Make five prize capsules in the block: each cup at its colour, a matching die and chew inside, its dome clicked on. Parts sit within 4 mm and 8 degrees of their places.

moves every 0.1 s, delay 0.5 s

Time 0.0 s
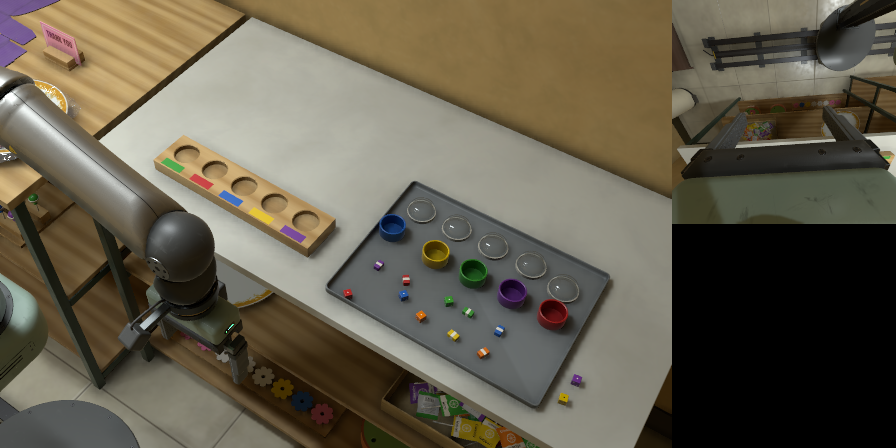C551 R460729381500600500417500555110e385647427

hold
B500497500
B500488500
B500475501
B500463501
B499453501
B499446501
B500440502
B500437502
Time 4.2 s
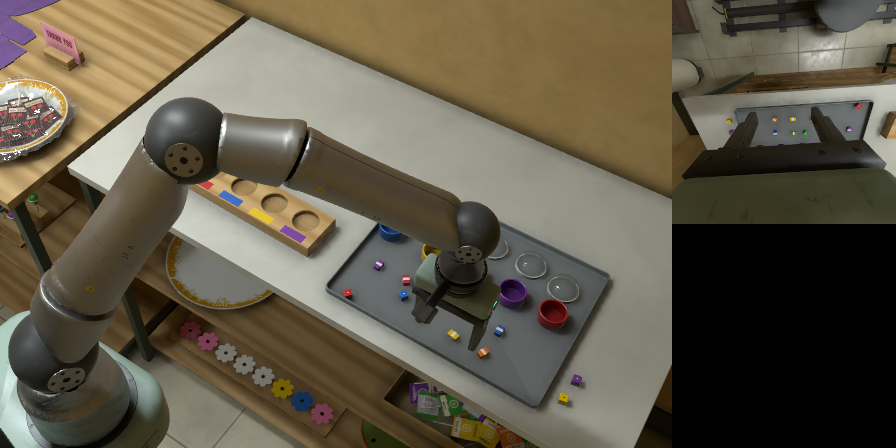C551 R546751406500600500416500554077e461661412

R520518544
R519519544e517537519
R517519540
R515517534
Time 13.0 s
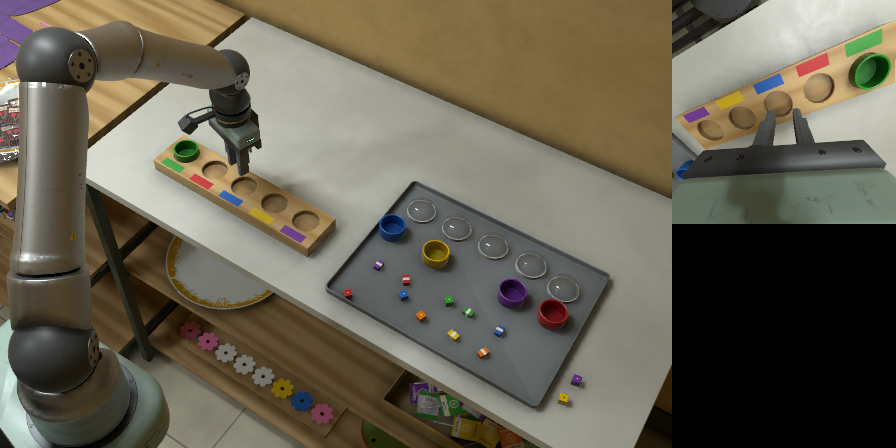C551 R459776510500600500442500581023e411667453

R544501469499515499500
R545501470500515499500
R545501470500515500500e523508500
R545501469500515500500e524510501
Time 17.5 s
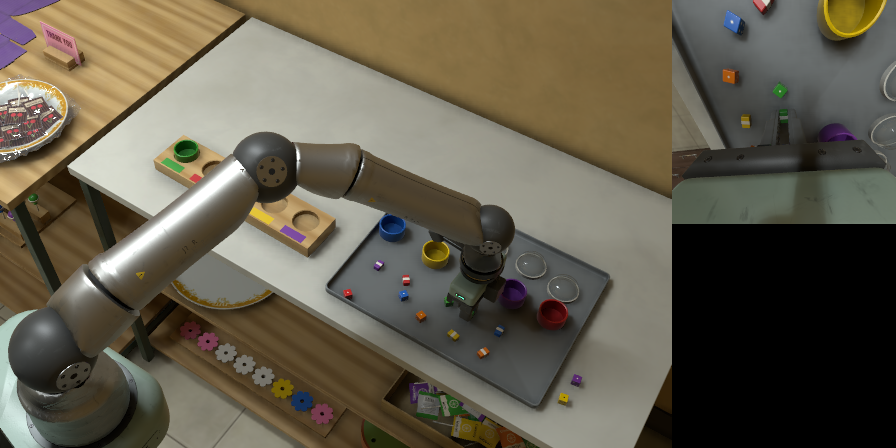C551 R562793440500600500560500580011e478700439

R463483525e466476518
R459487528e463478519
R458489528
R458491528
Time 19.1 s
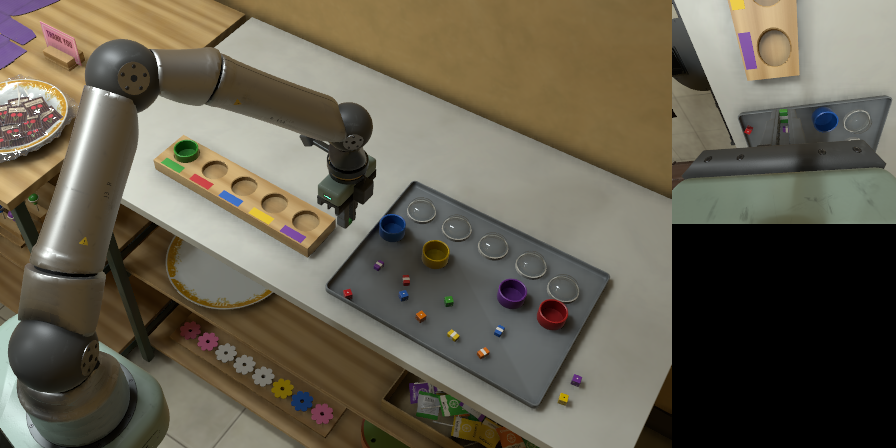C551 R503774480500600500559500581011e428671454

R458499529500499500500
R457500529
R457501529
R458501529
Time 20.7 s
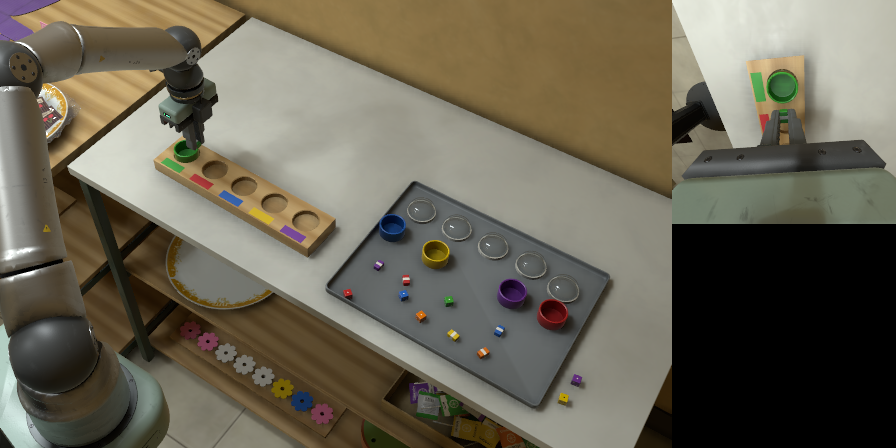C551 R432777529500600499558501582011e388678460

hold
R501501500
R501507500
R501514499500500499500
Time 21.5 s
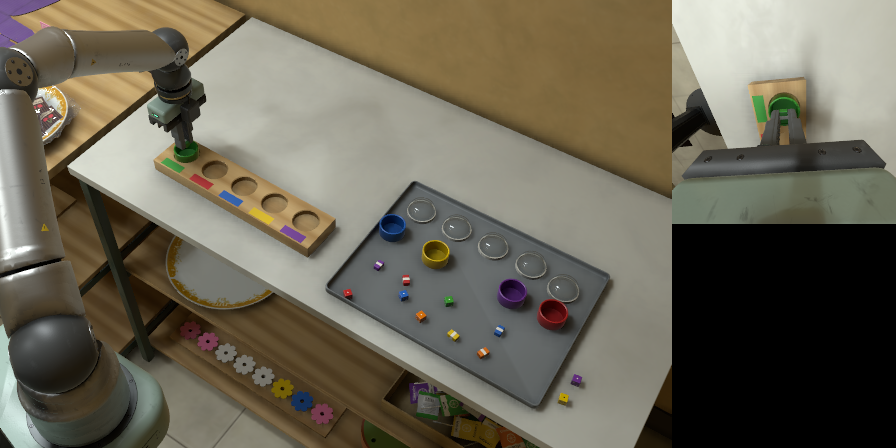C551 R427781532500600500558500582011e385683463

R500502500500500500503
hold
R500500499
R499499498
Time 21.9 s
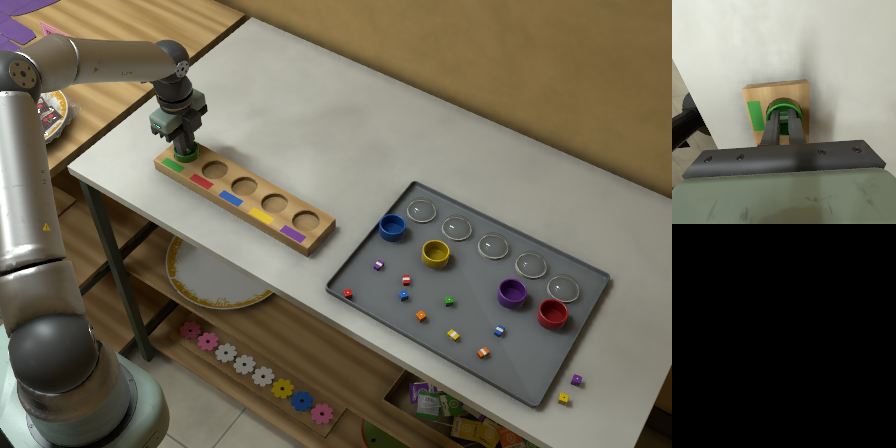C551 R427788532500600500558500582011e384686465

hold
hold
R500496500
R500490501
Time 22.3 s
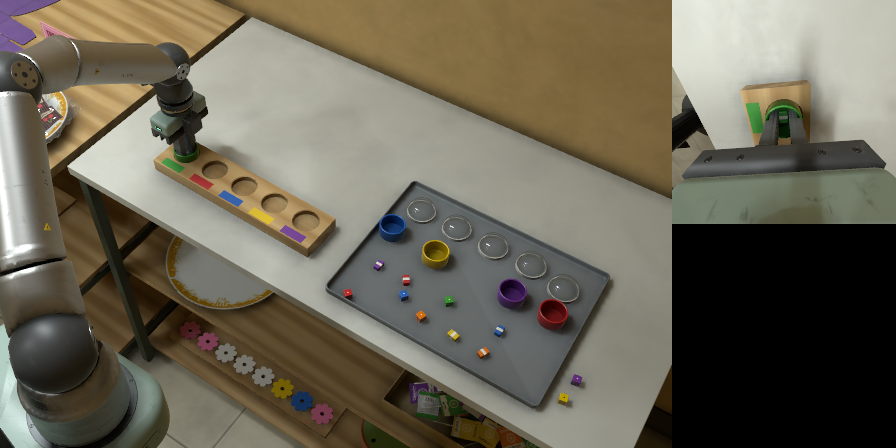C551 R427789532500600500558500582014e384686465

R500484501
R502481499
R513483491500498500500
R526488482500496500500
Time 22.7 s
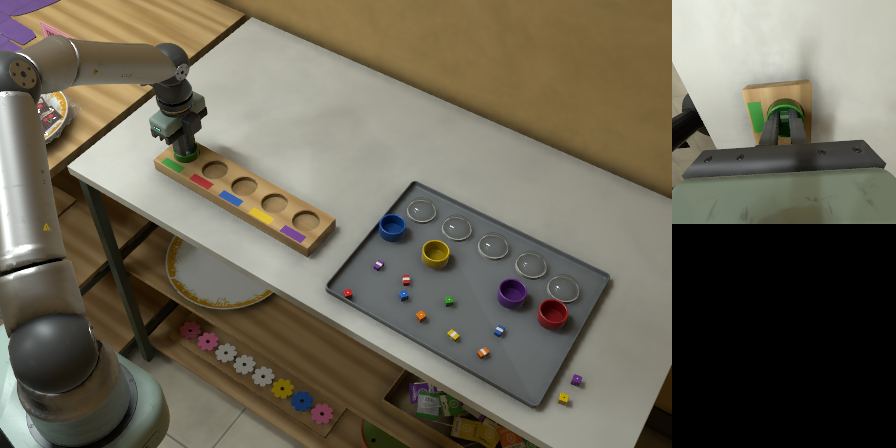C551 R427788531500600500558500582014e384685465

R537492475500494500500
R542495470500493500500
R544497469500492500500e522487494
R544498469500492500511e523490495
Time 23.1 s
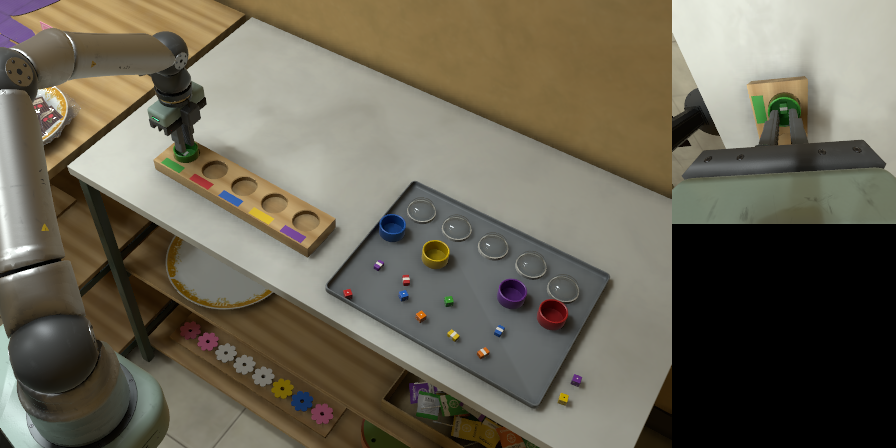C551 R428781531500600500557500582014e384683463

R544498469500493500500e525491495
R545498469500493500500
R544499470500492500500
R544500469499492500500
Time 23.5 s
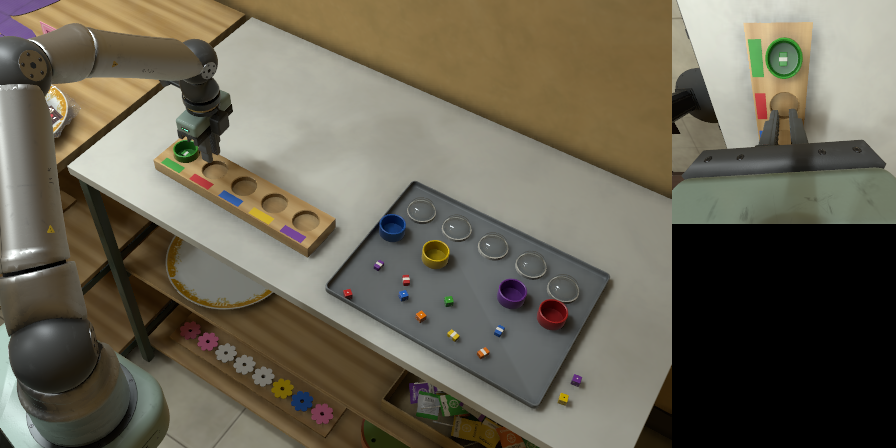C551 R447778518500600500548499588014e394674459

R544500469499493500500
R544500469500493500500
R544500469500492500500
R544500469500492500500e528501496
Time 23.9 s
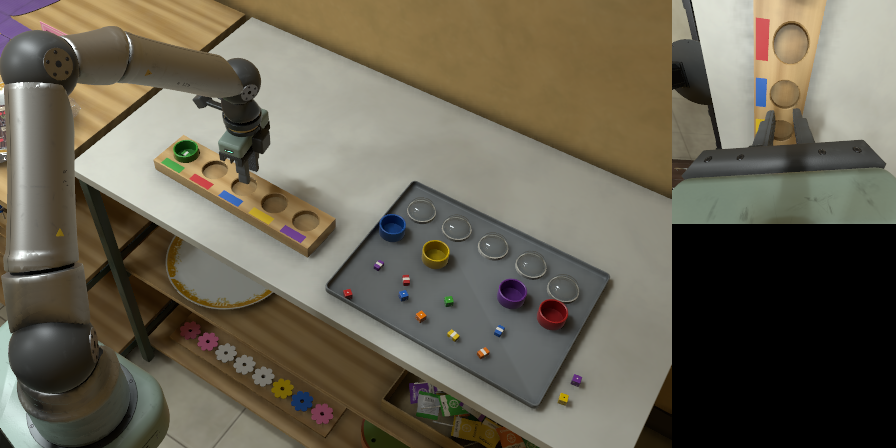C551 R466777504500600501537499593025e406670456

R544500470500493500500
R544501469500493500500
R544502469500492500500
R544502469500492499500
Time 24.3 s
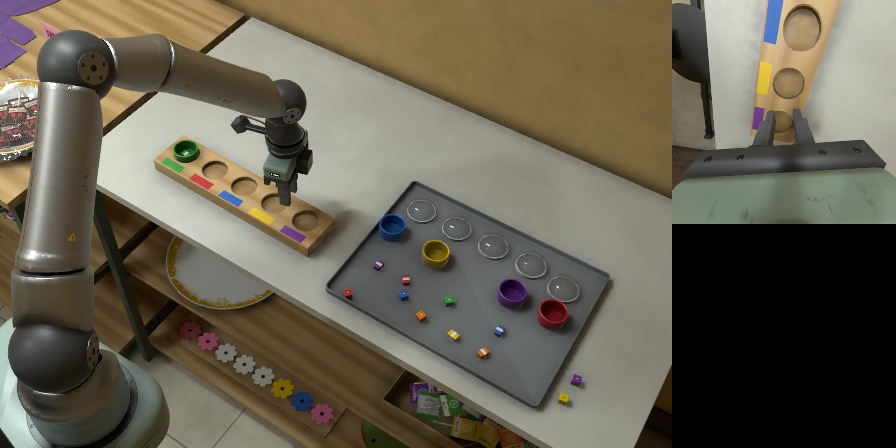C551 R483777492500600500528500596025e416669454

R544502470500493499500
R545501469500493500500
R545502469500492500500
R544503469500492500500e532513491
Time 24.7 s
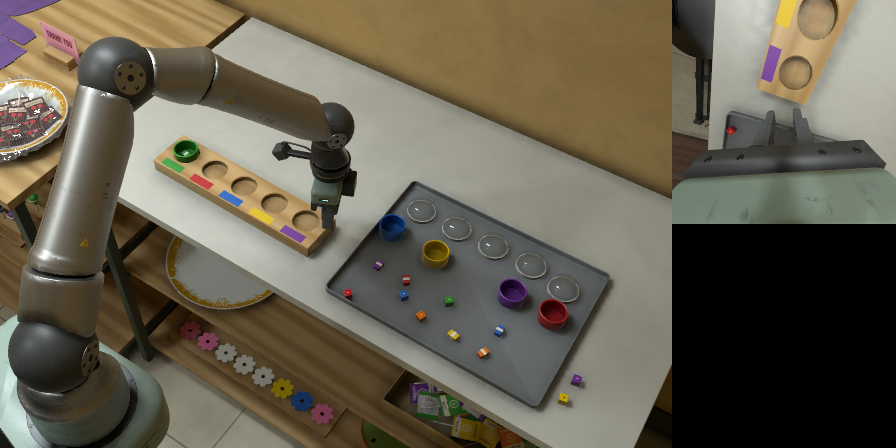C551 R505778477500600500514500599025e434670451

R544503470500493500500
R543504470500493500500
R540505472500493499500
R534506476500493499500
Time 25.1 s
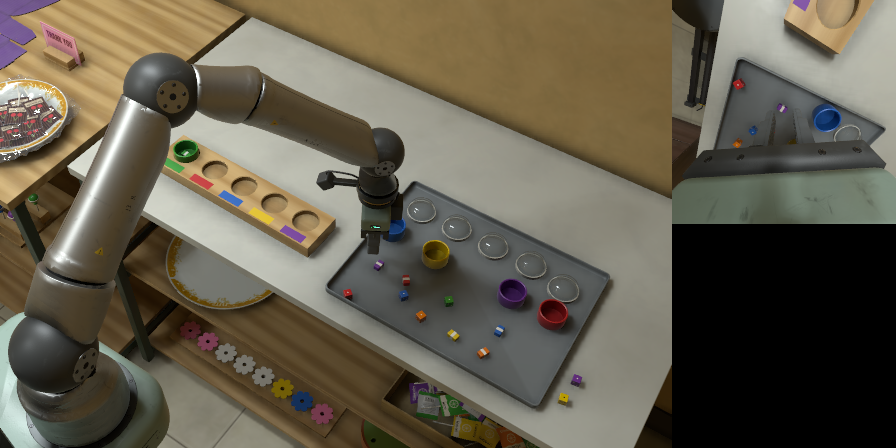C551 R525778463500600500503500600025e449674446

R525507483500493500500
R515507489500495500500
R507504495
hold
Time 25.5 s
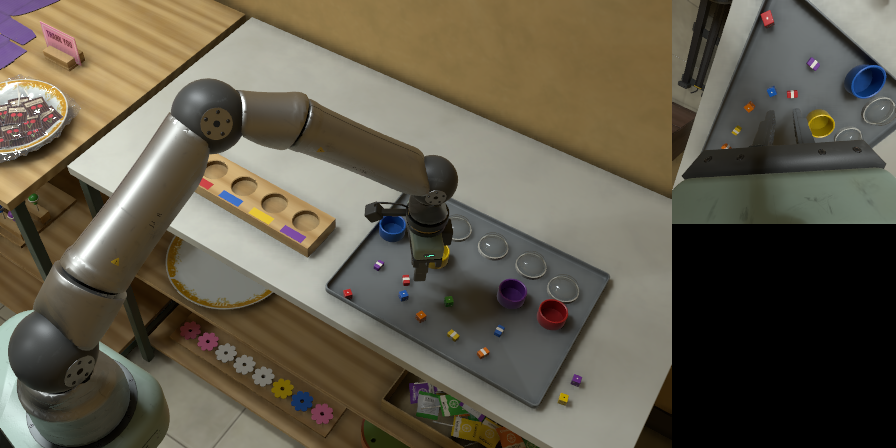C551 R544780450500600500492500600025e464681441

hold
hold
R500507500500498500500
R500514500500497500500
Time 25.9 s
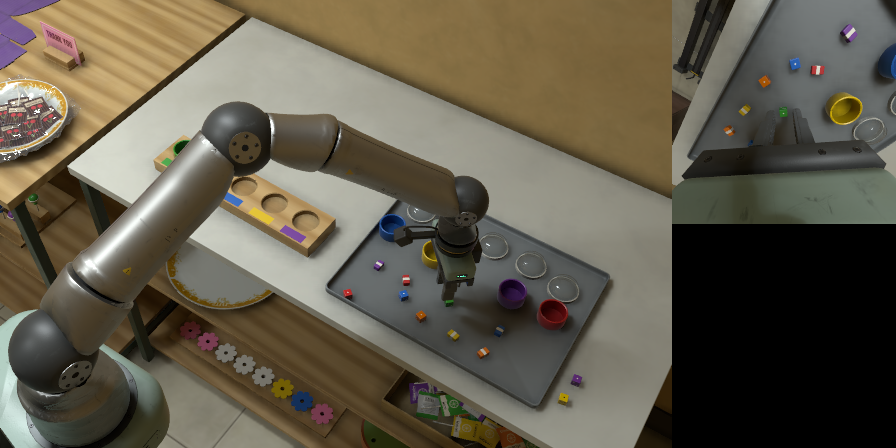C551 R551783445500600500484500599025e470685438

R500517500
R500515500
R500511500
R500506500
hold
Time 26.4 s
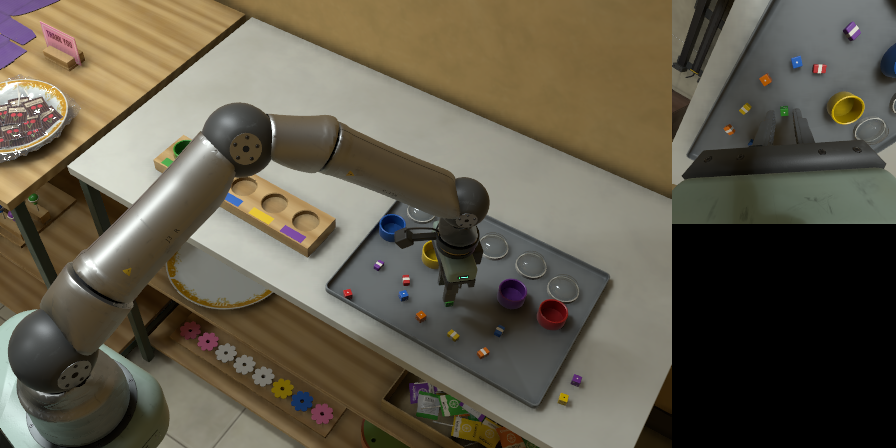C551 R552785445500600500482500598025e471686438

hold
R500500500500500500482
hold
hold
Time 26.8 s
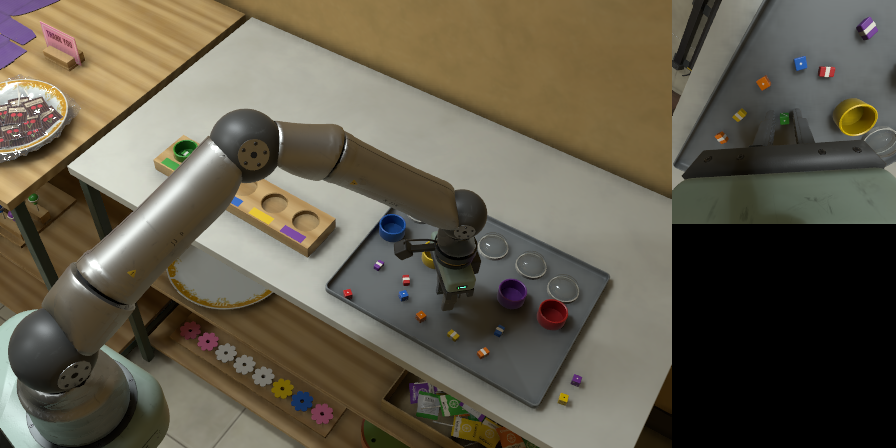C551 R552790445500600500482500598025e472688438

hold
hold
hold
R500494500500500500504
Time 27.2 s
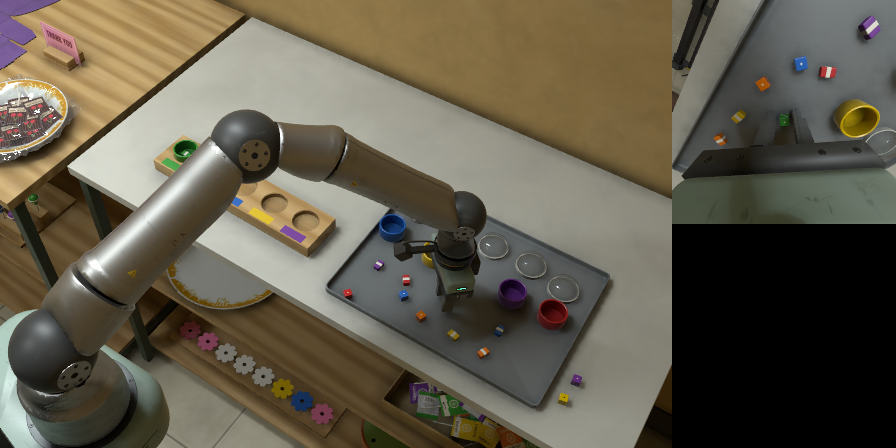C551 R552791445500600500482500598013e473689438

R498488501
R487486509500498500500e486488505
R474488518500496500500e477483510
R464490526500494500500e471479512
R459491529500493500500e469479511
R456492531500492500500e467480510
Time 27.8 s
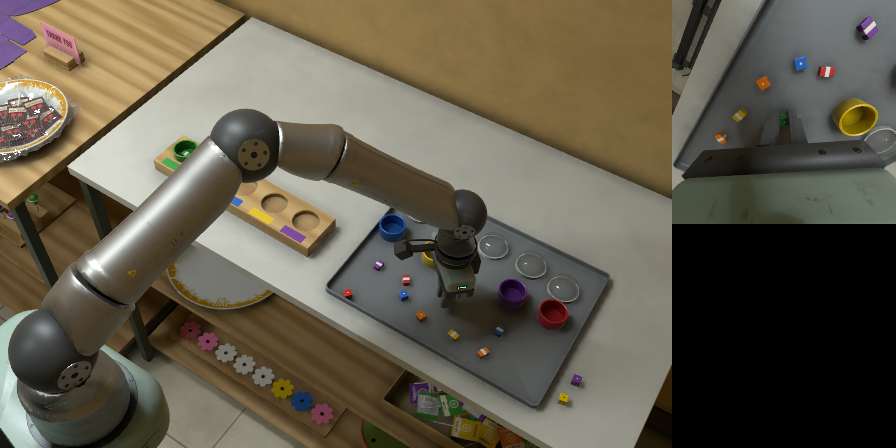C551 R552789445500600500482500598013e472688438

R456493531500492500500
R456494531500492501500
R456495531500493501500
R456496531500493500500
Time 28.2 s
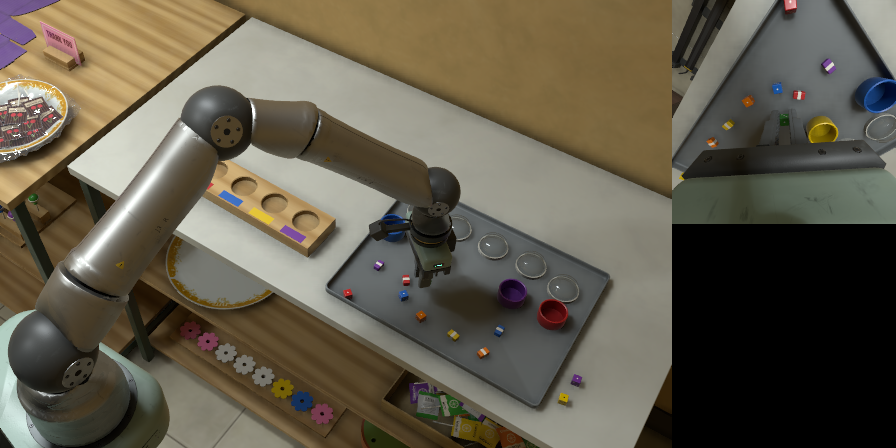C551 R537784455500600500474500596013e460679443

R456496531500492500500
R456496531500492500500
R456496531500493500500e471493507
R456496531500493501500e471495507
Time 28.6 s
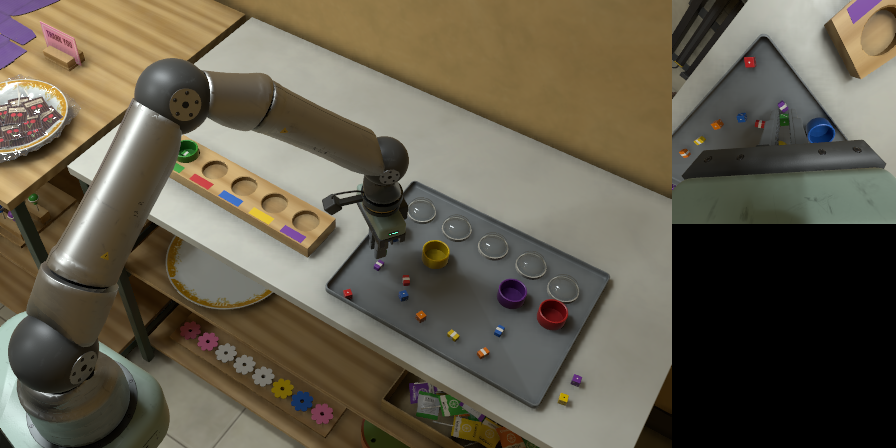C551 R517781469500600500462500593013e446671446

R456496531500492501500
R456497530500492500500
R456497531500492500500
R456497531500492500500
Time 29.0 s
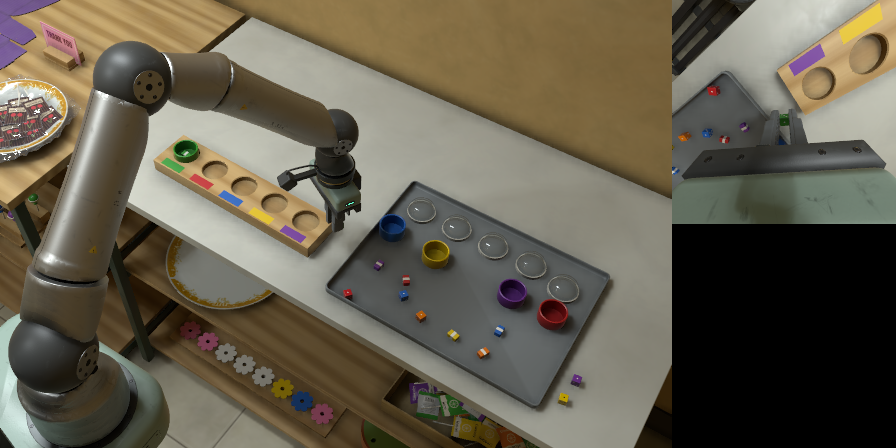C551 R498779483501600500452500588013e433667448

R456497531500493500500
R456498531500493500500
R456499531500492501500
R456499531500492501500
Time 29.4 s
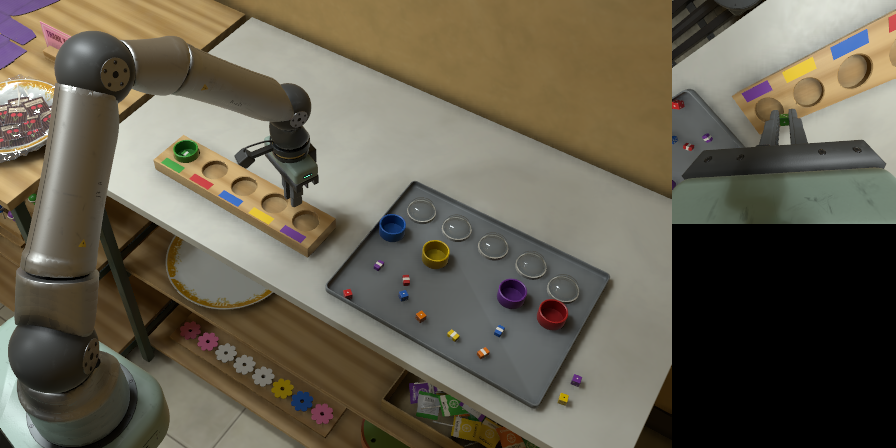C551 R478778496500600500442500581013e422665450

R456499531500493500500e477508509
R456499531500493500500
R457500531500492500500
R460502528500492500500
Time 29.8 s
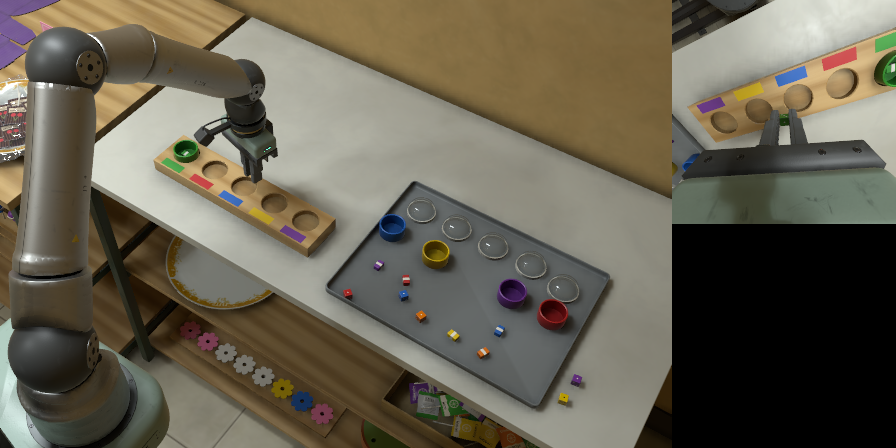C551 R461777508500600500434500575013e415665451

R465503525501493500500
R475504518501494500500
R484505511500495500500
R493504505
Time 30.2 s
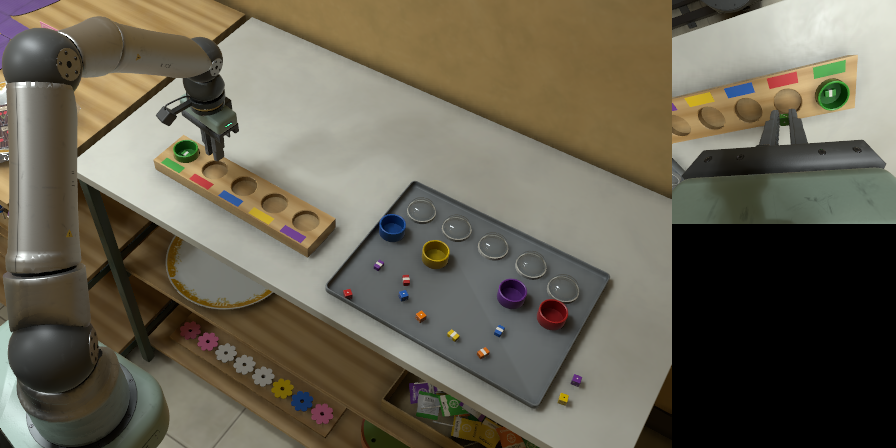C551 R439776523500600500425500566013e404670456

R498501502
hold
hold
R501510501
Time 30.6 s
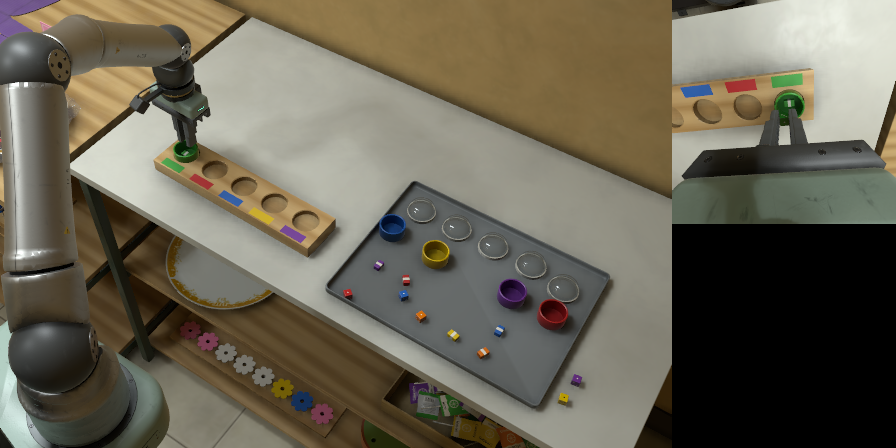C551 R428778531500600500419500559013e400673458

R502519502
R501519502
R500512500
R498507497
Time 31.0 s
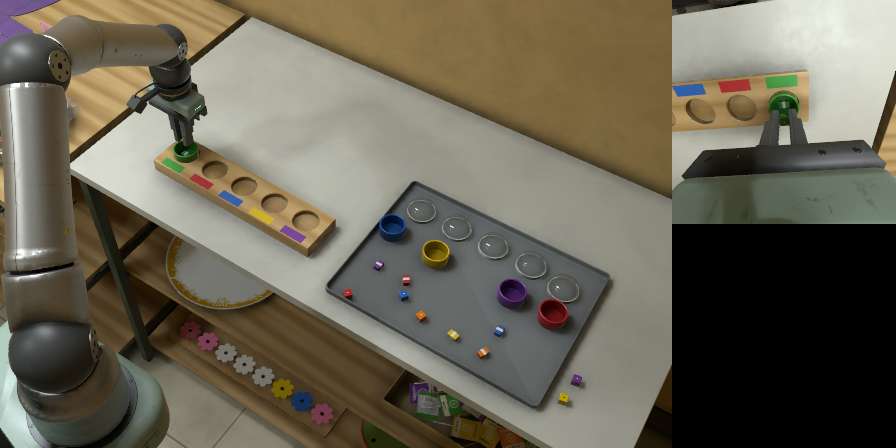C551 R427778532500600500418500558013e399674459

R497504495
R498502498
R501501502500499500510
R502500502500500500503
